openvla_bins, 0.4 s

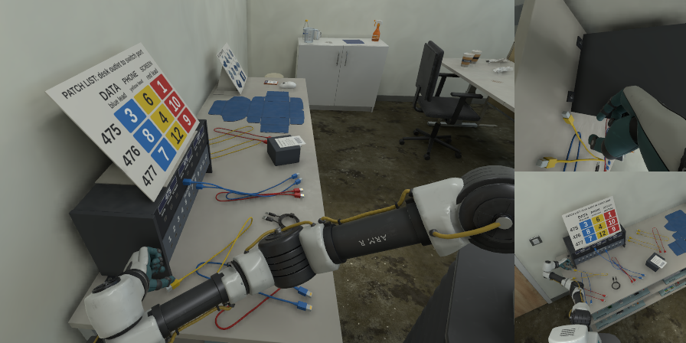R -221 246 687, 48 30 82, -72 -39 57, 14, tips 14 27 124, 15 67 125, 6 43 74, -10 40 66, -21 39 59. Base. Camera 683, 0 -81 -58

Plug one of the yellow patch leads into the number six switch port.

128 137 146 132 132 127 37 128 128 128 128 128 128 128 128 128 128 128 128 128 128 128 128 128 128
